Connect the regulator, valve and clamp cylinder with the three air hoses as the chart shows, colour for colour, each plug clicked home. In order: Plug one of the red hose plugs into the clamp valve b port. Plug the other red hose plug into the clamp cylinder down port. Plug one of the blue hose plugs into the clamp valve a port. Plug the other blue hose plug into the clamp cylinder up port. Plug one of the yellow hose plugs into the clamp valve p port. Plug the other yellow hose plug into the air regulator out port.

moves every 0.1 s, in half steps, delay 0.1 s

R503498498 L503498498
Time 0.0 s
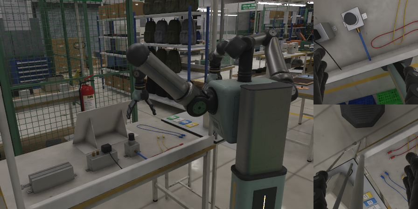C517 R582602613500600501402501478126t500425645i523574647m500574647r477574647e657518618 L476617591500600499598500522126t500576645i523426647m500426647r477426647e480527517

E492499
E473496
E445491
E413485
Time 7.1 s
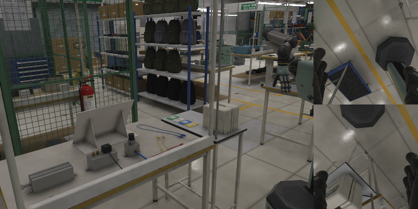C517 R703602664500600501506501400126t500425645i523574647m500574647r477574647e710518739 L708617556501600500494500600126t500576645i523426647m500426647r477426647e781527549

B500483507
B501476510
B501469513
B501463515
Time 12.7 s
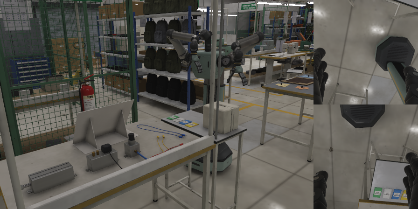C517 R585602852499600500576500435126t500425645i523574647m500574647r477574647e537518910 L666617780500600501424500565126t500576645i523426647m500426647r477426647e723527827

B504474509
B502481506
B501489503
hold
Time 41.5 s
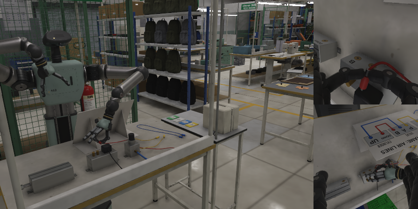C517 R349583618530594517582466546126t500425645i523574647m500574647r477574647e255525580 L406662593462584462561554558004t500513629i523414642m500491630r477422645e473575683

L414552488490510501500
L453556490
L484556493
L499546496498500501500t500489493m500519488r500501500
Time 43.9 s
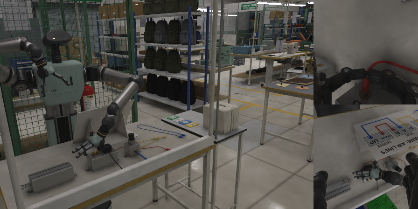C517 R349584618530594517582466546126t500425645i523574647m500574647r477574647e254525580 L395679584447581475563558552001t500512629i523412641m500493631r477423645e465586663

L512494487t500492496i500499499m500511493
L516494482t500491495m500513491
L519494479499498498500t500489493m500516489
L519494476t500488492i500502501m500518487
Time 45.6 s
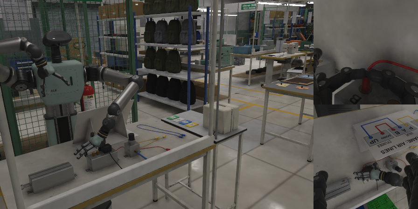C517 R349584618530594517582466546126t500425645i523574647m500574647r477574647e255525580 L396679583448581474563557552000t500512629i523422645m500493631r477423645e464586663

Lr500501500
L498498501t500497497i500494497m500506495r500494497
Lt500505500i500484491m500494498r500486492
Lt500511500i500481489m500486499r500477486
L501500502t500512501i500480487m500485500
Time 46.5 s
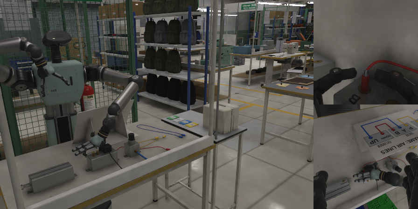C517 R348584619530594517582466546126t500425645i523574647m500574647r477574647e254525580 L397679583447581475563557552026t500523629i523398630m500479631r477398630e464586663

L518446519e516466528
L520430527500498497500e520458536
L543424532502490493500e523454549
L568426534505484491500e525452558
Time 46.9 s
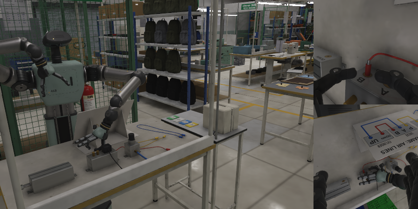C517 R349584619530594517582466546126t500425645i523574647m500574647r477574647e254526580 L402667587449582473563556553026t500523628i523398629m500479631r477397629e468580669

L589428535507480489500e519450563
L598436535508478488500e516456562
L604436533508476485500
L606442533508478485500
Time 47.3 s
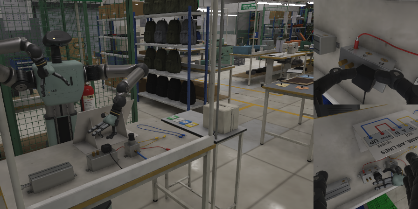C517 R349583619530594517582466546126t500425645i523574647m500574647r477574647e254525580 L422652594461587470558548565026t500523628i523398629m500479631r477397629e472570683

L611456535508478485500
L617468537510478484500
L619490536511480483500e501482526
L618510534510482481500e501490520
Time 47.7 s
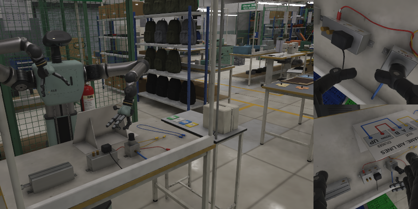C517 R349583619530594517582466546126t500425645i523574647m500574647r477574647e254525580 L447644602476593470551538577026t500523628i523398629m500479631r477397629e474565695

L615530531507484481500e502504514
L614544533509484482500e501510504
L612552531510484481500e500508494
L607556528511486483500
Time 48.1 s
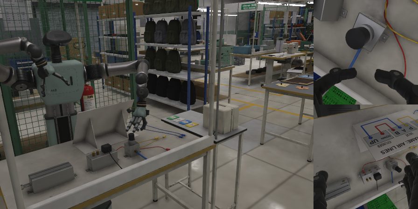C517 R349584619530594517582466546126t500425645i523574647m500574647r477574647e255525580 L473651609492596475545526585026t500523628i523398629m500479631r477397629e474564699

L604560525510486484500
L600562523511486485500
L595560522511486485500
L582552520509488489500
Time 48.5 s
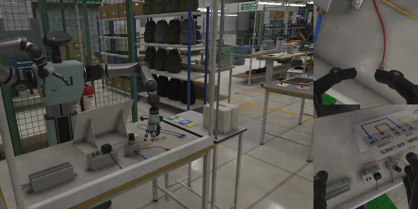C517 R349583619530594517582466546126t500425645i523574647m500574647r477574647e254525580 L496665615504598483538514591026t500523628i523398629m500479631r477397629e474568695

L560540515506492492500
L539526509505496493500
L517510504
L501500502500498497500
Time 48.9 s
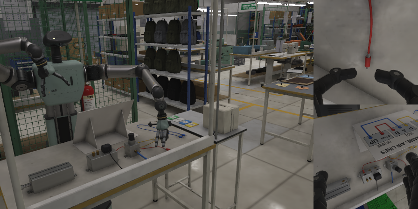C517 R349584619530594517582466546126t500425645i523574647m500574647r477574647e254525580 L509673618510599489534507594026t500523628i523398629m500479631r477397629e474572689

hold
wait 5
L497496500
hold
hold
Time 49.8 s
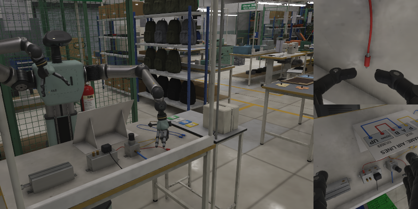C517 R349583619530594517582466546126t500425645i523574647m500574647r477574647e254525580 L509673617511599489533507594026t500523628i523398629m500479631r477397629e473572688

hold
L496514501e499500490
L494532500500502500500
L496544498
L496550498500502500500
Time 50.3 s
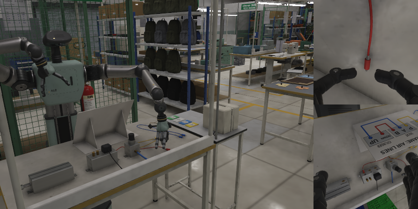C517 R349583619530594517582466546126t500425645i523574647m500574647r477574647e254525580 L509677617511599488534507594026t500523628i523398629m500479631r477397629e473573687

L497542500
L496530501
L497520503
L497516503
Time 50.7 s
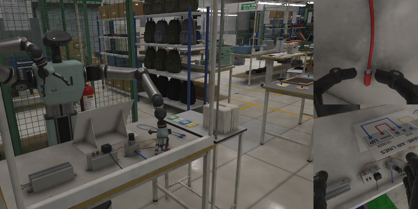C517 R349584619530594517582466546126t500425645i523574647m500574647r477574647e254525580 L508686617510599489535507594026t500523628i523398629m500479631r477397629e473578684

L498508501
L497504500500502500500
Lt500501502
hold
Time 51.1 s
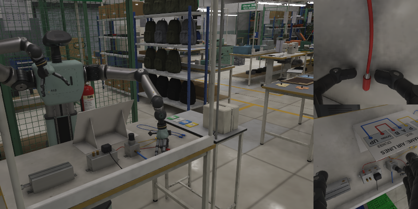C517 R348583619530594517582466546126t500425645i523574647m500574647r477574647e255525580 L508688617511599489535507593025t500522627i523398629m500479631r477397629e472579683

Lt500502503
L499498498
L502494499
L504496499t500501503
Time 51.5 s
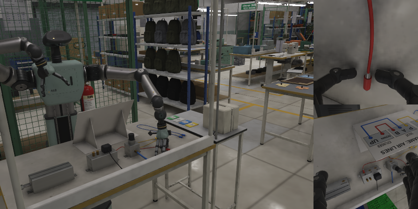C517 R349584619530594517582466546126t500425645i523574647m500574647r477574647e255525580 L508688617510599489535507593027t500523629i523398629m500479631r477397629e472579683

L504500499
L500504500
L498508501
Lt500501501
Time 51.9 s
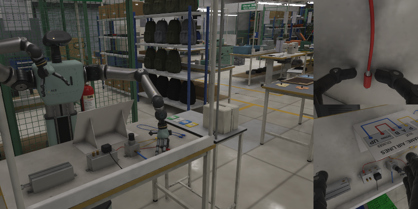C517 R348583619530594517582466546126t500425645i523574647m500574647r477574647e254525580 L509688617511599489535507593026t500522629i523398629m500479631r477397629e472579683

hold
hold
Lt500498501m500504500
Lt500496501m500505500
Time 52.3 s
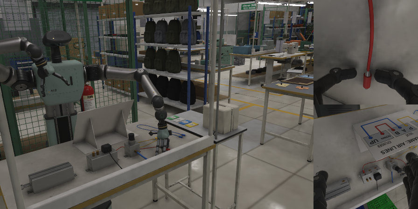C517 R349584619530594517582466546126t500425645i523574647m500574647r477574647e255525580 L509688617511599489535507593026t500522628i523398629m500479631r477397629e472579683

Lm500505500
Lm500505500
Lt500498501m500505500
Lt500498501m500505500
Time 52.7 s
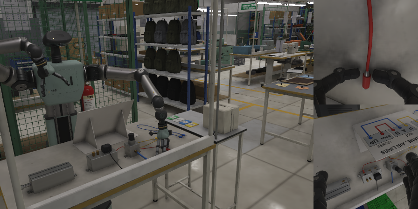C517 R349583619530594517582466546126t500425645i523574647m500574647r477574647e255525580 L509688617511599489535507593017t500519628i523398629m500485631r477397629e472579683

Lt500497501m500505500
Lt500497501m500505500
Lt500497501m500505500
Lt500497501m500505500
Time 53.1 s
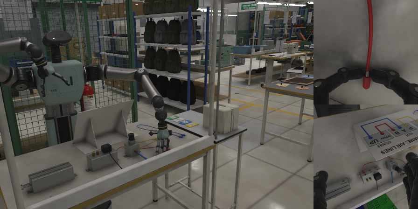C517 R349583619530594517582466546126t500425645i523574647m500574647r477574647e255525580 L509688617511599489535507593009t500517628i523398629m500490631r477397629e472579683

Lt500500501m500502498r500501501
Lt500499499i500503502m500505496r500503503
Lt500497498i500506505m500507495r500506505
Li500507505m500505497r500507506
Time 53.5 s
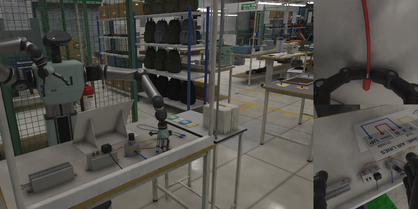C517 R349584619530594517582466546126t500425645i523574647m500574647r477574647e255525580 L509688617510599489535507593005t500515627i523399631m500493629r477399630e472579683

Lt500496499i500506505m500505498r500507505
Lt500496500i500506505r500506505
Li500507505m500505499r500507505
Lm500506498r500507504
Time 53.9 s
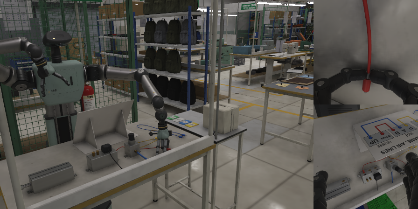C517 R349583619530594517582466546126t500425645i523574647m500574647r477574647e254525580 L509688617510599488535507593003t500514627i523404635m500494629r477407637e472579683

Lt500496499i500507505
L498494501t500493497i500507504m500511493r500503502
L497478503t500488494m500518487r500505503
L495458504i500507504m500518488r500506503
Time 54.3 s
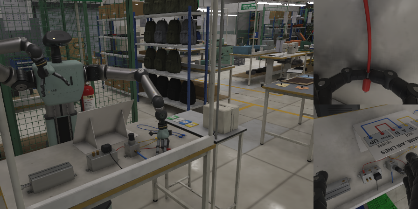C517 R349584619530594517582466546126t500425645i523574647m500574647r477574647e254525580 L509687616510599488535508593001t500514627i523409638m500495629r477413640e472579683

L490442506497498500500t500491496i500507504m500514491r500504502
L467434517493494504500t500495498i500507504m500509495r500504502
L439434533485488510500i500507504r500504502e510474593
L418436545478484514500t500494498i500506503m500511494e506482625
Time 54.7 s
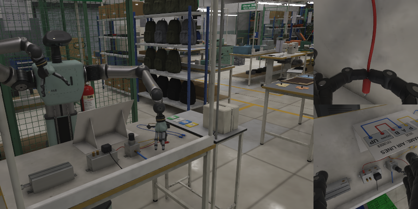C517 R349584619530594517582466546126t500425645i523574647m500574647r477574647e254525580 L505675619509598484532512594000t500513628i523417643m500495630r477418644e474574691

L406438553472484516500t500492496m500513492e493496641
L399440551470484514500t500490495i500503501m500515490
L395444543472486513500t500489494m500517488
L388448529475492513500t500488493m500519486r500501500
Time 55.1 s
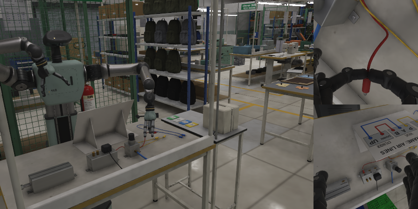C517 R349583619530594517582466546126t500425645i523574647m500574647r477574647e254525580 L484662629503594465518534592000t500512628i523422645m500495631r477422645e473572721

L384458511478500511500t500487492m500521484
L380472491484508509500
L380486473488516507500
L383496454493522504500t500488493m500519486
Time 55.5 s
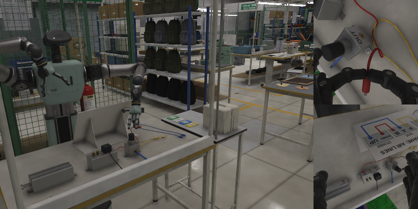C517 R349583619530594517582466546126t500425645i523574647m500574647r477574647e255525580 L459654629496587451517549586000t500512628i523422645m500495631r477423645e467575737

L391506442497526503500t500490494i500501500m500517488r500501500
Re498500501 L392512434501530502500t500493497i500502501m500512493r500502501e533480386
L395514428502532499500i500501501m500511494r500501500e526476369
L397514427502530499500t500493496m500512492
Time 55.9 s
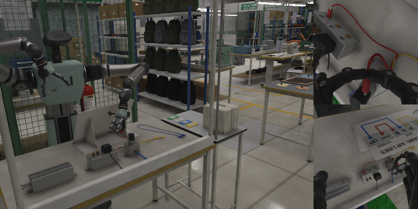C517 R349584619530594517582466546126t500425645i523574647m500574647r477574647e255525580 L435656616485587452533550580000t500512629i523424645m500495631r477424645e473573721

L394518430502530499500t500493496i500499500m500511493r500499500
L398516431502530499500t500492496m500513492
L398514431500528500500t500491495m500515490e480500368
L397514433500524500500t500490494m500517489e469502370
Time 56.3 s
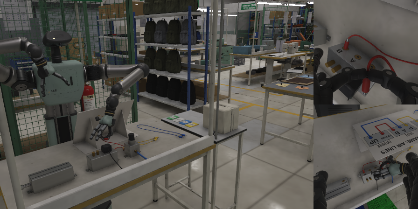C517 R349583619530594517582466546126t500425645i523574647m500574647r477574647e254525580 L413660601475588459551548571000t500512629i523423646m500495631r477423645e474571690

L395514434497522500500t500488493m500519487e460508377
L393514435496520501500t500487492m500520485e454516390
L395512437495518504500t500486491m500522483e449520399
L395512437494516505500e446520407
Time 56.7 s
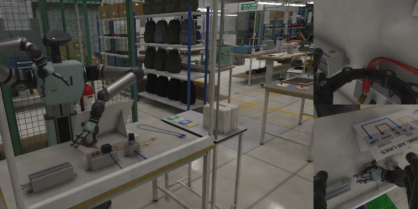C517 R348583618530594517582466546126t500425645i523574647m500574647r477574647e254525580 L389663586468587462561549561000t500512629i523423646m500495632r477423646e465572663

L395512440494512505500e442524415
L396514441492510506500t500486490e439528424
L401518445492508506500e435534432
L425528454494506505500e449536452
